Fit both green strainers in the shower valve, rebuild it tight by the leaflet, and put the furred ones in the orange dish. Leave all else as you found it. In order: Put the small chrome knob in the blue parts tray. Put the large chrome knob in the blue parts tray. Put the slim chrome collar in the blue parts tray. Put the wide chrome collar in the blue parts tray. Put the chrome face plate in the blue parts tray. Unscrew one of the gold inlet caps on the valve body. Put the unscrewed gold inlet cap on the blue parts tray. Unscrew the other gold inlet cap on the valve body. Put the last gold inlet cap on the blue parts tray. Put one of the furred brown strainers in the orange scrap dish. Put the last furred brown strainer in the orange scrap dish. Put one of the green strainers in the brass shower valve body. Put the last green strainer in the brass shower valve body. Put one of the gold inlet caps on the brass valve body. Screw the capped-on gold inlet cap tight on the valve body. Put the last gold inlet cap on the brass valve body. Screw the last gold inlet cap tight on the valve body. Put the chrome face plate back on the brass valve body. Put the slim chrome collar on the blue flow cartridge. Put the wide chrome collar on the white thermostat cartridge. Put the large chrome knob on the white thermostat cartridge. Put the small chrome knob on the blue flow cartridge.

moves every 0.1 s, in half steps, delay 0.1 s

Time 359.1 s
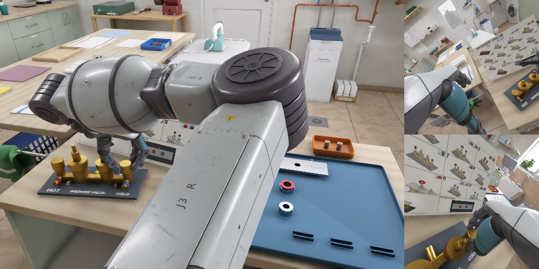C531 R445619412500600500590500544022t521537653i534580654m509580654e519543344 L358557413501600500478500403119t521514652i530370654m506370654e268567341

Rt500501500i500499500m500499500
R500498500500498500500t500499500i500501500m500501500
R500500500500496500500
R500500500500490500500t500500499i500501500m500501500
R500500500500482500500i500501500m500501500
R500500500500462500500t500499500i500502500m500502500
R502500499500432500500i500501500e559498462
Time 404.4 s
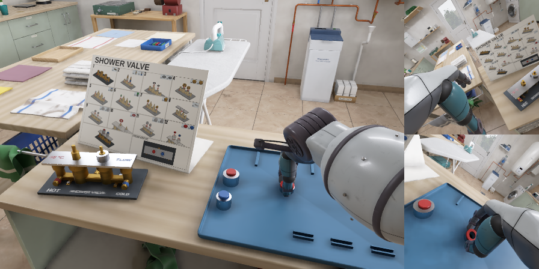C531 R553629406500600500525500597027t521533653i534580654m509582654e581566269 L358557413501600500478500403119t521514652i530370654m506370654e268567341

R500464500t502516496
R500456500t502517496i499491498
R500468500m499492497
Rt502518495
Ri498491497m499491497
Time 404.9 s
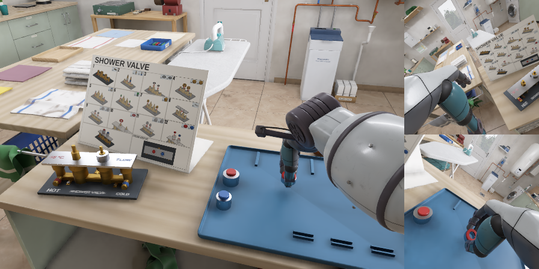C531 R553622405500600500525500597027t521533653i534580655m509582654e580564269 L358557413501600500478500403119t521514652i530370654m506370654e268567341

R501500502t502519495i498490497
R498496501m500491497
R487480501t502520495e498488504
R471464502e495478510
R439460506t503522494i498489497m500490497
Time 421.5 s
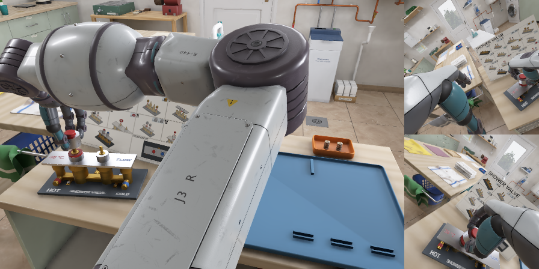C531 R413600415500600500509500600032t521531653i534583654m509585654e518535342 L358557413501600500478500403119t521514652i530370654m506370654e268566341

R500510500
hold
R499502498
hold
hold
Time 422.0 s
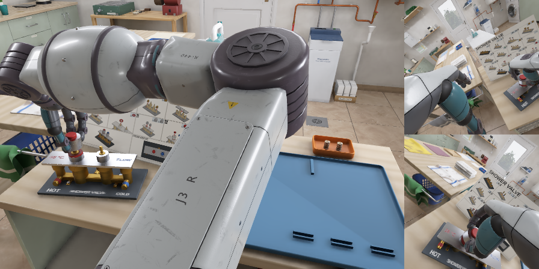C531 R413601415500600500508500600032t521531653i534583654m509585654e518536342 L358557413501600500478500403119t521514652i530370654m506370654e268566341

R500506500
R500516500
R500528500
R501532502
R500524500
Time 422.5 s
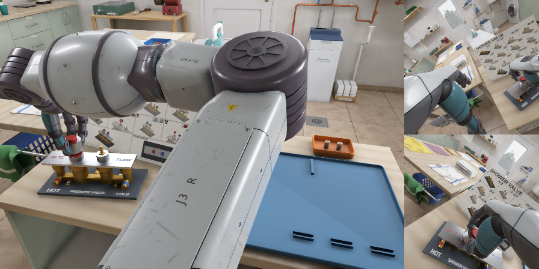C531 R412605415499600500508500600032t521531653i534583654m508585653e518538343 L358557413501600500478500403119t521514652i530370654m506370654e268566341

R500524500t504530491i498486497m500485495e493504504
Rt505534489i497484496m500483494
Rt505537487i497482495m499482494
R500522500497500499500m499482494
hold
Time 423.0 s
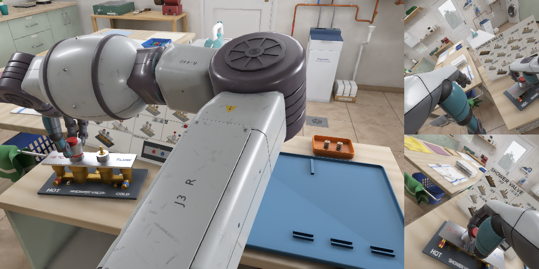C531 R412605415500600501509499600032t521532652i533583654m508585653e517538343 L358557412501600500478500403119t521514652i530370654m506370654e268567341

R501520502
R501510502
R501500502
R500496500
R502492499
Rt504531490i498485496m500485495
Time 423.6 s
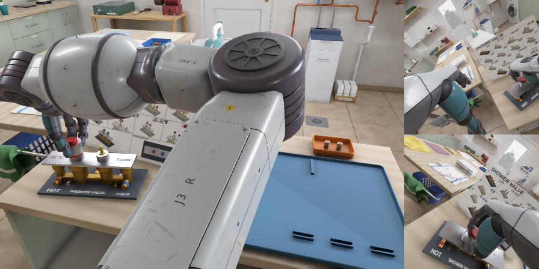C531 R412605415500600500508500600032t521532652i533583654m508585654e517538343 L358557413501600499478500403119t521514652i530370654m506370654e268567341

Rt504529491
R500492500t504533489i498483495m500483494
Rt504537487i498481494m499482493
Rt503529491i498486496m499486495
Rt501510498i499495499m500495499
Rt500499500i499501500m501500500
Ri500501500m500501500
Rt500500499i500501500
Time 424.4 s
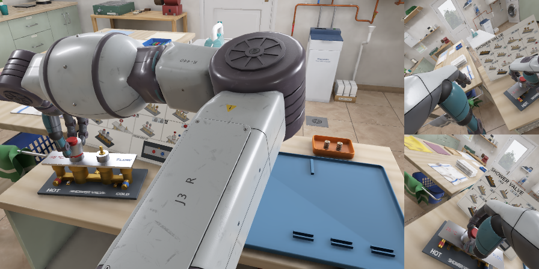C531 R413604415500600500509500600036t521529653i534585655m509587654e517537343 L358557413501600500478500403119t521514652i530370654m506370654e268567341

Ri500501500m500501500
Rt500498500i500503500m500502500
Rt500494500i500506499m500506499
Ri500506499m500507499
Rt500497501i500503500m500504500
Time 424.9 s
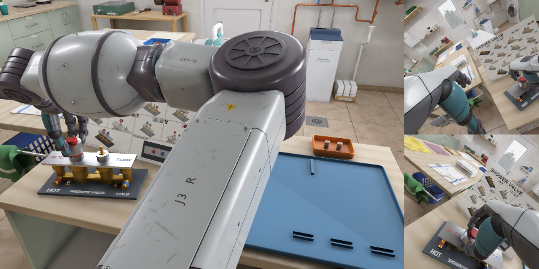C531 R412604415500600500509500600047t521524653i534591654m509593654e517537343 L358557413501600500478500403119t521514652i530370654m506370654e268567341

Rt500500501m500500501
Rm500497501
Rm500497500
hold
R500498500
R500496500
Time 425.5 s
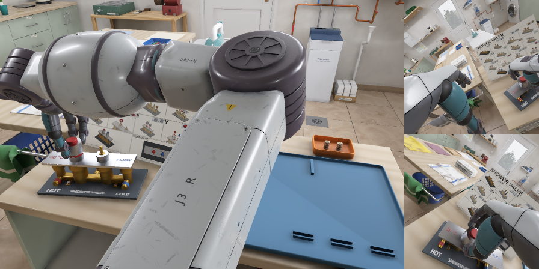C531 R412604415500600500509500600047t521524654i534591655m509591654e517537343 L358557413501600500478500403119t521514652i530370654m506370654e268567341

R500488500
R500470500
R504452500e500472488
R526446493
R554450484500502500500
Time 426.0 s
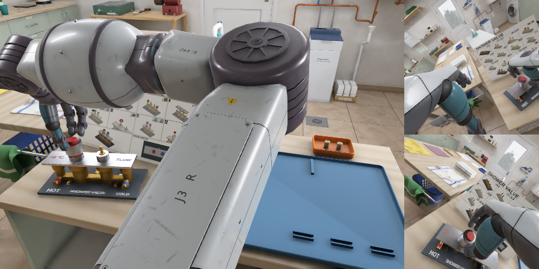C531 R414595414500600500509500600047t521524654i534591655m509591654e519533340 L358557413501600500478500403119t521514652i530370654m506370654e268566341

R583472478
R601494476e585504443
R607508474e587512439
R607510474500502500500e585516436
R606516473e582526435
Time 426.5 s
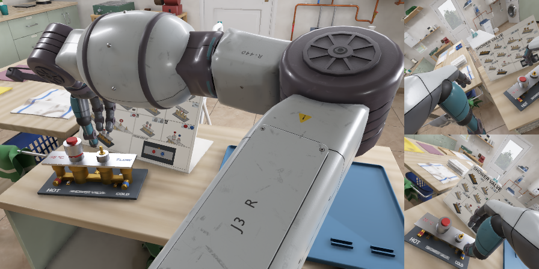C531 R440593408500600500510500600047t521524654i534591655m509591654e540535326 L359557413501600500478500403119t521514652i530370654m506370654e268566341

R604520474e577524432
R604526474497502499500e575530431
R604528474e569532430
R603530472e565534427
R601530473500502500500e561536425
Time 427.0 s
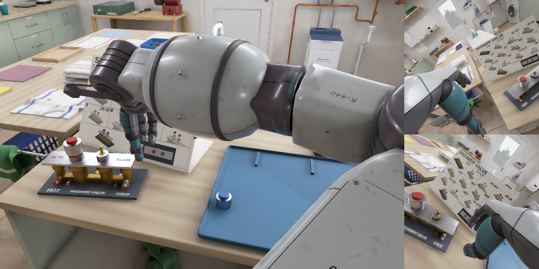C531 R467599402500600500511500599047t521524654i534591655m509591654e559543307 L358557413501600500478500403119t521514652i530370654m506370654e268567341

R601530473e556536424
R604532474e553534419
R604530474
R603528475499502498500
R598528475
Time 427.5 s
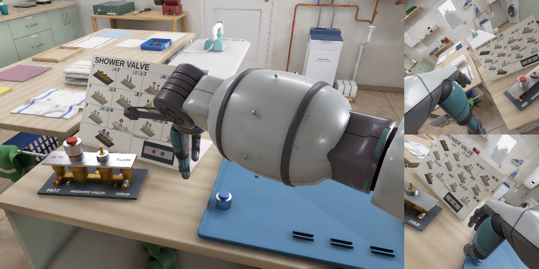C531 R494607395500600500512500599047t521524654i534591655m509591654e573553286 L358557413501600500478500403119t521514652i530370654m506370654e268567341

R589526476500502500500e528528430
R571520481e520516442
R549512488e513514461
R525508494
hold
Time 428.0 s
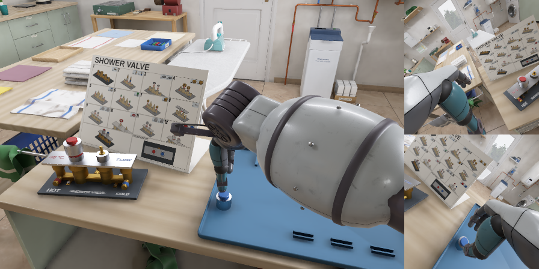C531 R510612391500600500513500599047t521524654i534591655m509591654e579558273 L358557413501600500478500403119t521514652i530370654m506370654e268567341

hold
hold
R499526498t501502500i500498500m500498500
R497554499t501504500m500499500
R497574499t500502500i500499500
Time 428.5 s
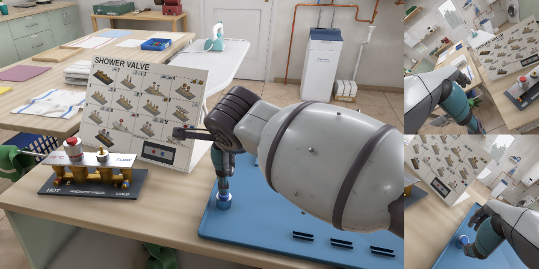C531 R510619391500600500513500599043t521526654i534590655m509590654e579560273 L358557413501600500478500403119t521514652i530370654m506370654e268567341

R499574498e500518504
R499558498
R499534498500500500500
R499516498
R500506500
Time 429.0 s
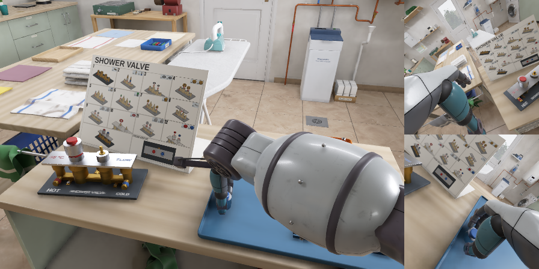C531 R510629391500600500513500599043t521527654i534590655m509590654e579564274 L358557413501600500478500403119t521514652i530370654m506370654e268566341

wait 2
Rt500502500i500498500m500498500
Rt500505500i500495500m500495500
Rt500505500
Rt500505500i500495500m500495500
Rt500505500i500495500m500495500
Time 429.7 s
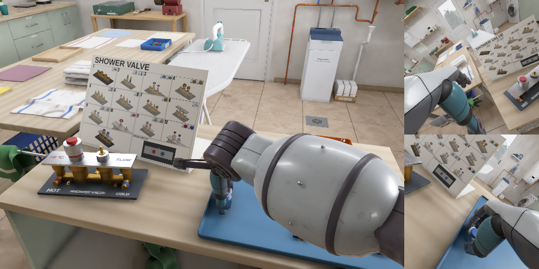C531 R510629391500600500513500599034t521531654i534585655m509586654e579564274 L358557413501600500478500403119t521514652i530370654m506370654e268566341

Rt500505500i500495500m500495500
Rt500500499i500495500m500501500
Rt501515496i499494498m500493497
Rt503529491i498488496m500487495
Rt503530491i498488496m499486495
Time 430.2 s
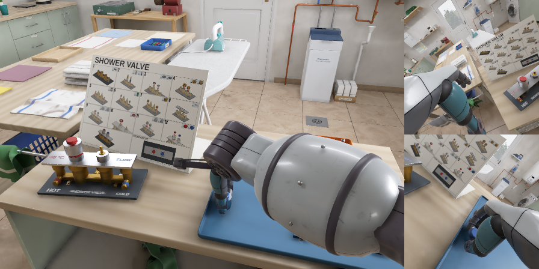C531 R510629391500600500513500599028t521534653i534581655m509583654e579564274 L358557413501600500478500403119t521514652i530370654m506370654e268566341

Ri498487496m499486495
R500492500
R500480500
R500464500
R500456500
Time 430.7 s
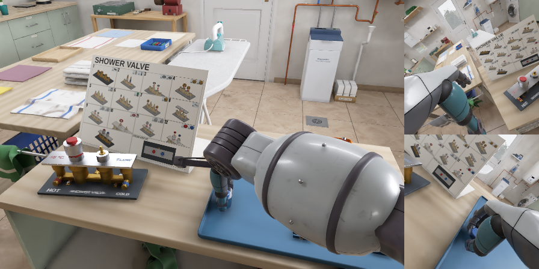C531 R510627391500600500513500599026t521535653i534581654m509583654e579563274 L358557413501600500478500403119t521514652i530370654m506370654e268566341

R500468500
R500486500
hold
hold
R488478503
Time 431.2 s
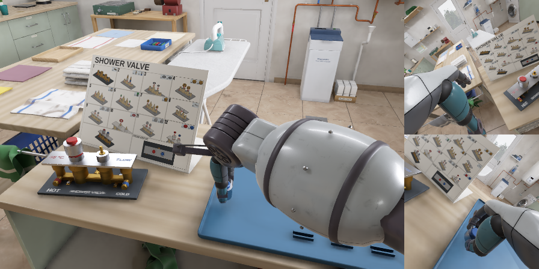C531 R510622391500600500513500599026t521535653i534581654m509583654e579562274 L358557413501600500478500403119t521514652i530370654m506370654e268566341

R472458508e491472520
R443450518t504530490i498486496m500485495
R416454525t503528491i498487496m500486495
R401460530e463460583
R397462532500498500500t504531489i498485495m499484494e457456585
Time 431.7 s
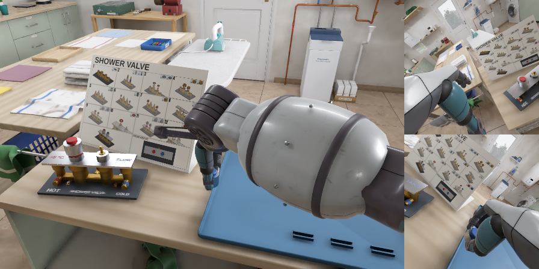C531 R496611395500600500513500599026t521535653i534580654m509583654e573554287 L358557412501600500478500403119t521514652i530370654m506370654e268567341

R396462531t505535487i497483495m499482493e451460586
R398460530500498500500i497484495e447462584
R398462530500498500500t504529490i497486496m499484494e443464582
R398460530t503528490m499485494e438460578
R398462530500498500500t503527491i498487496e436462574
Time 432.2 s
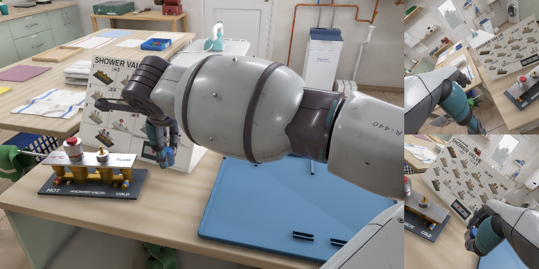C531 R469602402500600500511500599026t521535653i534581654m509583654e559543309 L358557413501600500478500403119t521514652i530370654m506370654e268566341

R398464530e432466572
R396466531503498501500e430470569
R398472530503498501500e426474566
R406480527e429478560
R418490524500498500500e435482551
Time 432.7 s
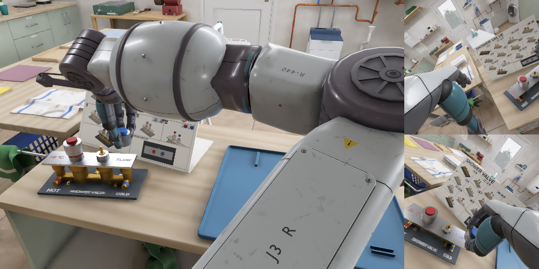C531 R440593410500600500510500599026t521535653i534581654m509583654e540535326 L358557413501600500478500403119t521514652i530370654m506370654e268566341

R440494517e452488536
R462498510e469494522
R483500506
hold
hold
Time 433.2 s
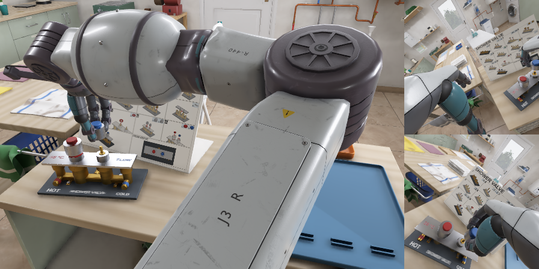C531 R431592413500600500509500600026t521535653i534581654m509583654e532534332 L358557413501600500478500403119t521514652i530370654m506370654e268566341

hold
R499512498
R500526500500498500500
R500532500
R500528500
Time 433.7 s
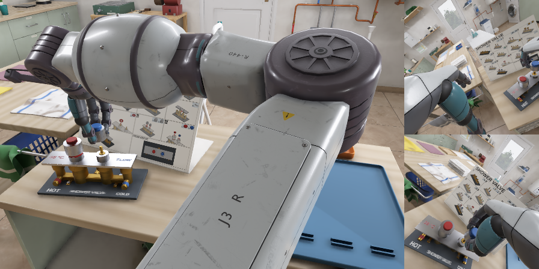C531 R431596413500600500509500600026t521535653i534581654m509583654e532536333 L358557413501600500478500403119t521514652i530370654m506370654e268566341

R498518501
R500512500
R501508502
R501508502
R501508502
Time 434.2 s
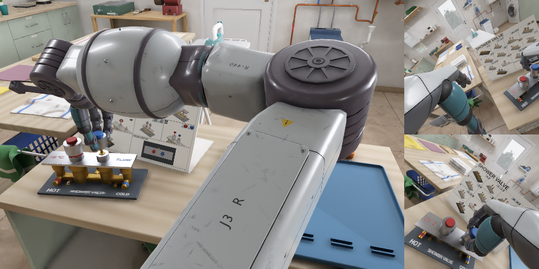C531 R431600413500600500508500600026t521535653i534581654m509583654e533538333 L358557413501600500478500403119t521514652i530370654m506370654e268566341

R500508500e500500500
R499506498e499494498
hold
hold
hold
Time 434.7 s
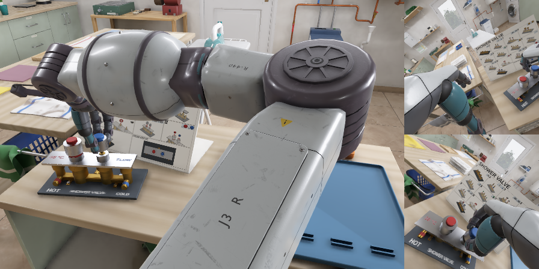C531 R431601413500600500508500600026t521535653i534581655m509583654e532538333 L358557413501600500478500403119t521514652i530370654m506370654e268566341

R501506502
R500516500
R500528500
R500532500
R500524500
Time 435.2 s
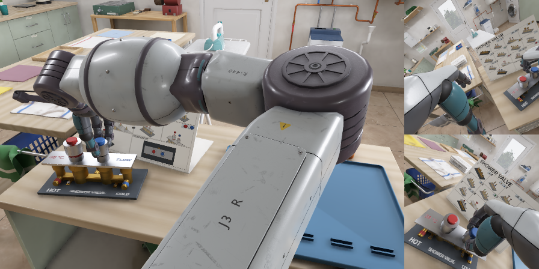C531 R431605413500600500509500600026t521535653i534580654m509583654e533540334 L358557412501600500478500403119t521514652i530370654m506370654e268566341

R500524500t504531489i498485495m499484494
Rt504534487i498483494m499482493
R500522500t505539485i498482494m499481493
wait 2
R500510500
R500500500
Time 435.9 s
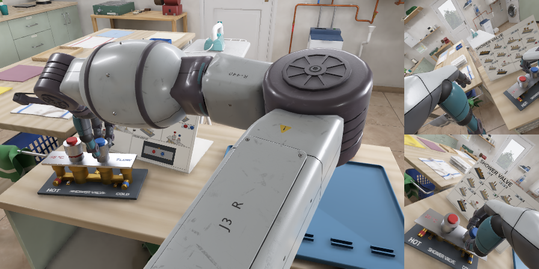C531 R431605413500600500509500600025t521536653i534580654m508583654e533540334 L358557412501600500478500403119t521514652i530370654m506370654e268567341

R500496500
R500492500
Rt504536486i497483495m500483493e498488497
Rt504537486m500482493
Rt504539484i497482494m500481492
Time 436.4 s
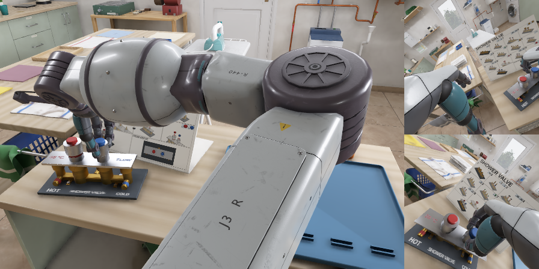C531 R431605413500600500509500600026t522535653i534580654m509583654e532539334 L358557413501600500478500403119t521514652i530370654m506370654e268567341

hold
Rt503530490i498486496m499485495
Rt501510498i499495499m499495499
Rt500499500i500501500m499500500
Rm500501500
Ri500501500
Rt500500499i500501500m500501500
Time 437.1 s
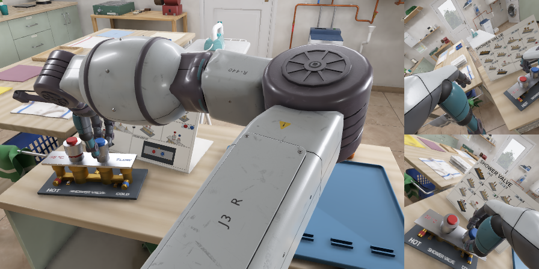C531 R431604413500600500509500600031t522533653i534582655m509585655e532539334 L358557413501600500478500403119t521514652i530370654m506370654e268567341

Rt500498499i500503499m500502499
Rt500493500i499507500m500507499
Rt500489500i499511500m501511499
Rt500489500i499511500m501512500
Rt500491500i500509500m500509500
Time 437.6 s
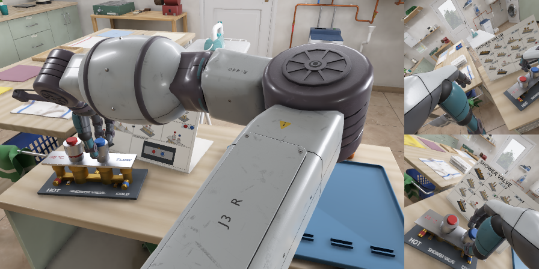C531 R431604413500600500508500600052t521523653i533593654m509596654e532539334 L358557413501600500478500403119t521514652i530370654m506370654e268567341

Rm500504500
Rm500500501
Rm500498500
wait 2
R500498500
hold
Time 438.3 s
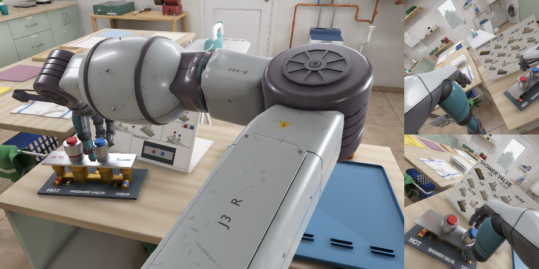C531 R431604413500600500508500600060t521517653i534598655m509598654e532539334 L358557413501600500478500403119t521514652i530370654m506370654e268567341

hold
R500496500
R500490500
R500472500
R504454500
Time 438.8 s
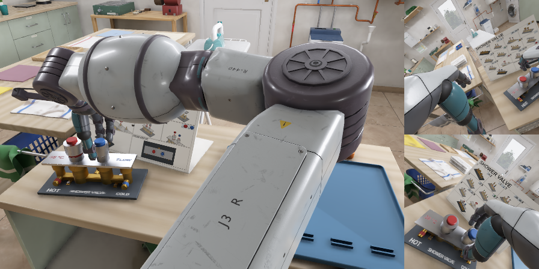C531 R431602413500600500508500600060t521517653i534598655m509598654e532538333 L358557413501600500478500403119t521514652i530370654m506370654e268567341

R519442497
R540440496e526478469
R568454495e545484455
R587474492e558502449
R598486490e565510442
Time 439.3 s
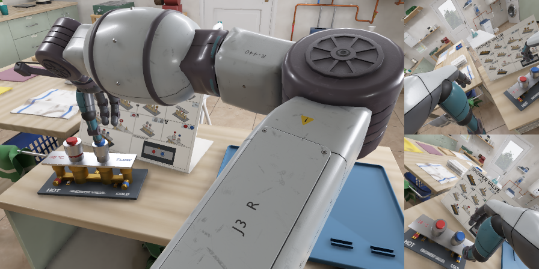C531 R441589412500600500508500600060t521517653i534598655m509598654e541534324 L358557413501600500478500403119t521514652i530370654m506370654e268566341

R599486491e562514441
R597486492e558514442
R596486491e555516441
R596486491e550516442
R596488491e546514442
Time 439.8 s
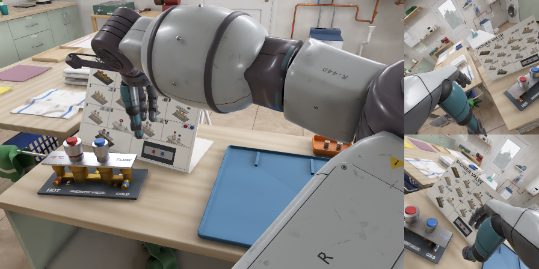C531 R469585410500600500508500600060t521517653i534598655m509598654e557538309 L358557413501600500478500403119t521514652i530370654m506370654e268567341

R593488493
R584486494
R567490493
R547494496
R525498498
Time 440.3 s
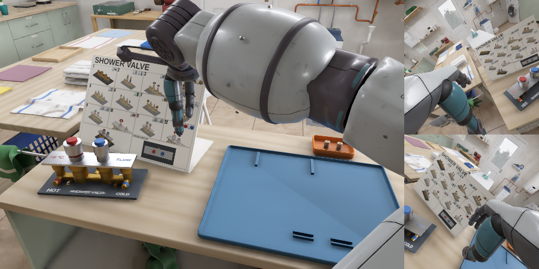C531 R488582409500600500508500600060t521517653i534598655m509598654e565543298 L359557413501600500478500403119t521514652i530370654m506370654e268566341

hold
hold
hold
hold
hold
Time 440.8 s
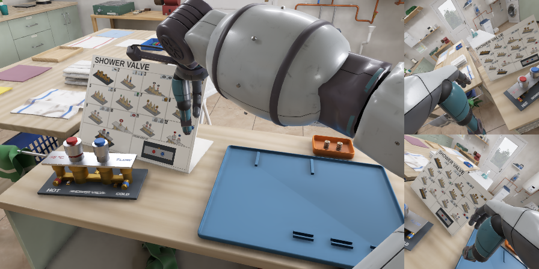C531 R490582409500600500508500600060t521517653i534598655m509598654e566543297 L358557413501600500478500403119t521514652i530370654m506370654e268566341

hold
hold
hold
hold
hold
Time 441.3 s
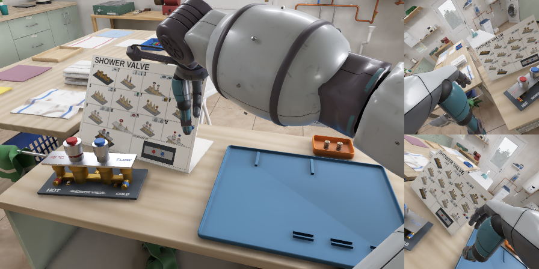C531 R490582409500600500508500600060t521517653i534598655m509598654e566543297 L358557413501600500478500403119t521514652i530370654m506370654e268566341

hold
hold
hold
hold
hold
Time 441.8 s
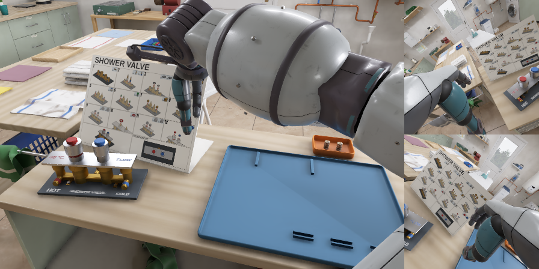C531 R490582409500600500508500600060t521517653i534598655m509598654e566543297 L358557413501600500478500403119t521514652i530370654m506370654e268566341

done
